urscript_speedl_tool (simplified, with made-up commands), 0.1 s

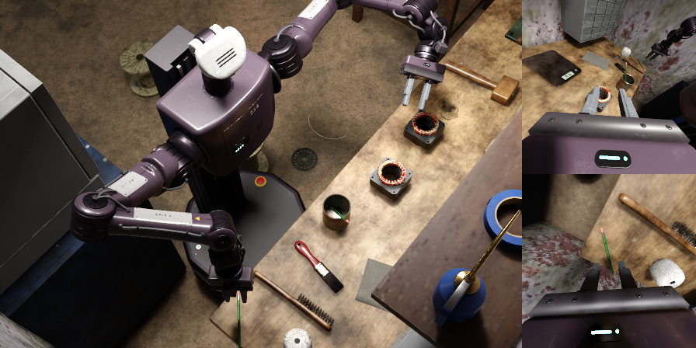R -203 1596 491, 1 97 -22, 100 -3 -7, 34. L 296 1445 976, -30 42 -85, -94 -28 19, 34. Camera 1698, -8 88 47, 100 9 0

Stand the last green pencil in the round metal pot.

right: speedl(in_tool([0.019, -0.014, 0.100, -0.02, -0.12, -0.37]), a=5)
right: rq_move(176)
left: speedl(in_tool([0.000, 0.000, 0.000, 0.00, 0.00, 0.00]), a=5)
left: rq_move(175)
